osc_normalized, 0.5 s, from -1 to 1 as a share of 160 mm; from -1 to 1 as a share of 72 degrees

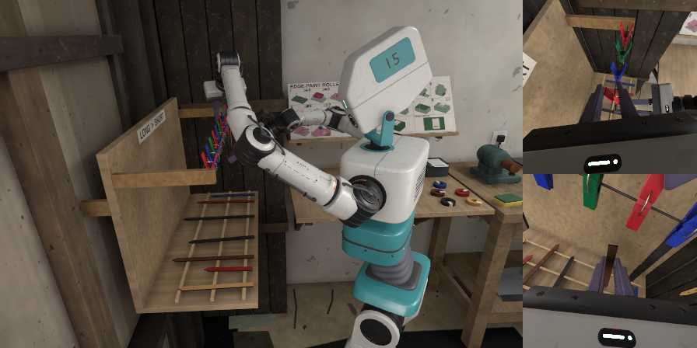R 569 106 1232, 68 53 -51, 69 -70 18, 17. L 591 111 1388, 52 -42 -74, -61 -79 1, 29. Base. Camera -183 1013 1658, 52 -76 -39, -84 -55 -5

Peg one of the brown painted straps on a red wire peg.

[0.009, -0.017, 0.147, 0.100, 0.067, -0.120, 1.00, 0.000, 0.000, 0.000, 0.000, 0.000, 0.000, 0.80, 0.000, 0.000, 0.000]
